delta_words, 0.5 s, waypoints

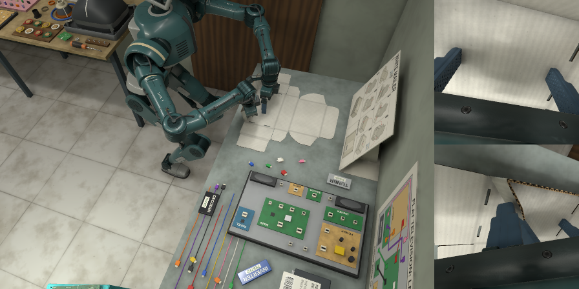R 67 1096 943, 11 94 31, -19 -28 94, 0. L 150 1141 1037, 0 100 0, 36 0 93, 110. Base. Camera 1876, -6 81 58, 100 7 0

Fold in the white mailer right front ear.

R left 6 down 7 away 21 tipaway 5 cw 10 tipleft 2 L left 1 down 10 away 2 tipaway 1 open 1 B500500500
